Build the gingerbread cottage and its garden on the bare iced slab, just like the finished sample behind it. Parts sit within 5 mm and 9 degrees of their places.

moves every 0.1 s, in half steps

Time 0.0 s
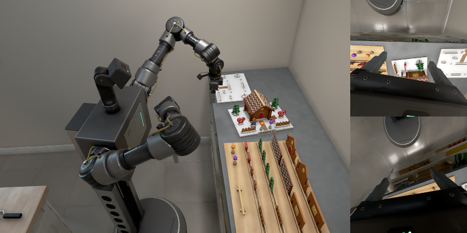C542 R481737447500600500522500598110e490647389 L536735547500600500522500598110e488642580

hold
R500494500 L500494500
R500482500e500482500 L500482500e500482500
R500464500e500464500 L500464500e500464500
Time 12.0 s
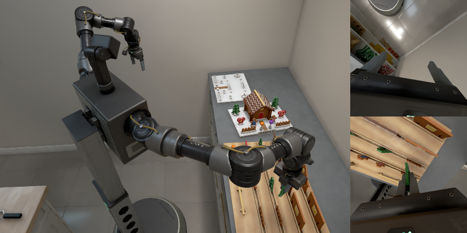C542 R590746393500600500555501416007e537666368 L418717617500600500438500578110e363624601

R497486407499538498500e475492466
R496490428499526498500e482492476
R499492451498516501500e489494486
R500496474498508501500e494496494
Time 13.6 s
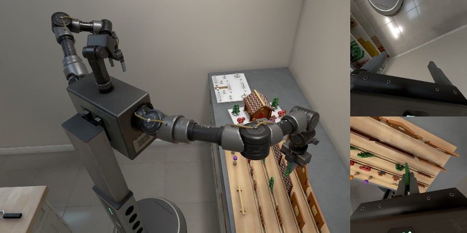C542 R604743423500600500556500417007e552664396 L381717617500600500421500562110e331624588

B500500537
R501502494 L505498497 B500500520
R501502494 B504500506
R501502494 L504500500 B513500499
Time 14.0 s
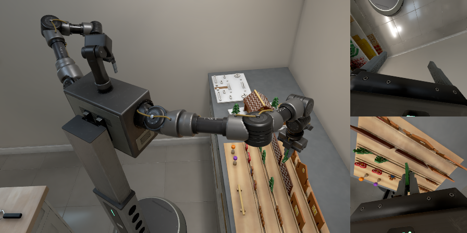C542 R606743437500600500562500422007e556664407 L370717615500600500417500556110e322624583

B526500499
R504502507 B538500499
B547500499
B555500499
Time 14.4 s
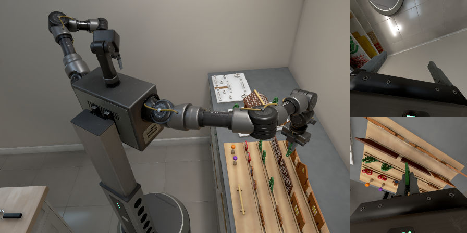C542 R615743448500600500562500421007e564664418 L379716627500600500417500556110e331624595

B562500499
B565500499
B567500499
B564500499
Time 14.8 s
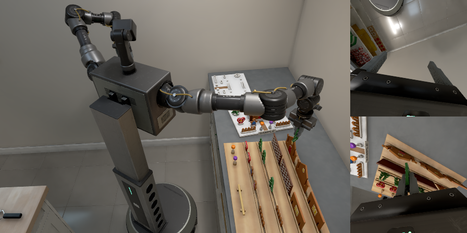C542 R630743470500600500562500421007e579664441 L395717650500600500417500556110e346624618

L501500502 B560500499
B554500499
B545500499
B536500499
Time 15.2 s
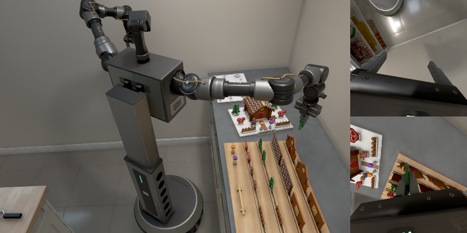C542 R644744489500600499561500421007e592664459 L409717670500600500417500556110e360624637

B524500500
B511500500
R496496493502500499500 B502500504
B499500512
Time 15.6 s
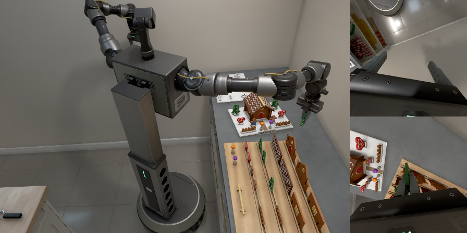C542 R647744495500600500562500421007e596664465 L412717675500600500417500556110e363624642

B499500524
R499498506 L497500502 B500500535
B500500545
L499504506 B500500553
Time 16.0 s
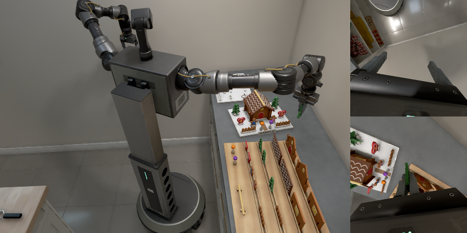C542 R648744513500600500569500427007e600664479 L397716671500600500412500548110e352624634

R499500503 L497502499 B500500561
B500500567
R496498498 L495498496 B500500572
B500500577
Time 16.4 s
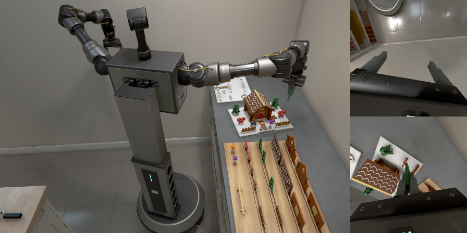C542 R646744548500600500580500440007e605664511 L373717661500600500406500533110e331624614

R499500503 B500500580
B500500582
B500500581
R499498498 B500500580
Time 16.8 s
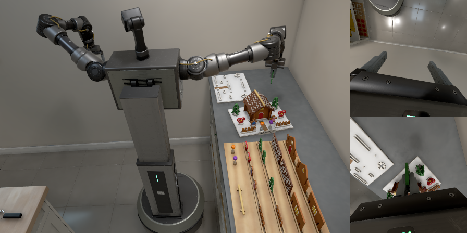C542 R631744601500600500593500463007e603664549 L338717637500600500400500507110e312624584

B500500578
B500500574
B500500567
B500500560
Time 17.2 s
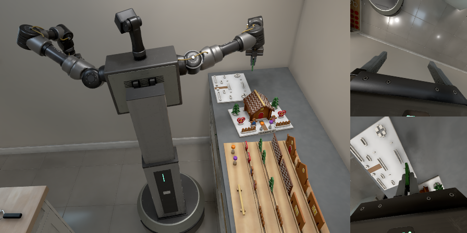C542 R609743640500600500599500484007e592664583 L314717611500600500401500485110e301624554

R502500499 B500500552
R502500496 B500500544
R502500496 B500500533
R503500498 L503500501 B500500522
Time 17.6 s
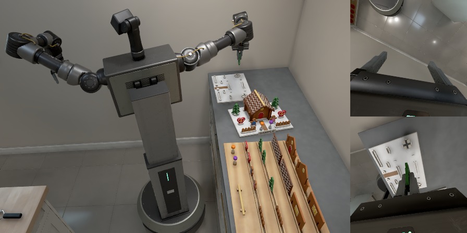C542 R592743660500600500600500497007e583664602 L303717593500600500404500472110e298624535

B500500513
R503502498 L503498505
R503502498 L502498503
hold
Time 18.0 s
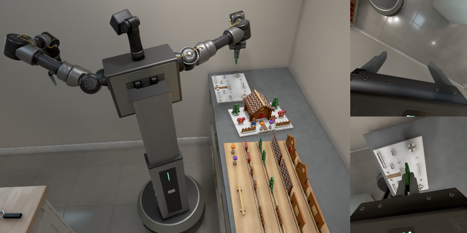C542 R589744663500600500600500500007e581665605 L302717590500600500405500470110e297624532

hold
hold
hold
hold
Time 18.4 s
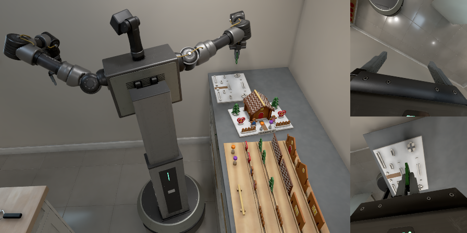C542 R589744663500600500600500500007e581665605 L302717590500600500405500470110e297624532

hold
R504514507
R507530515
R512552526500498500500
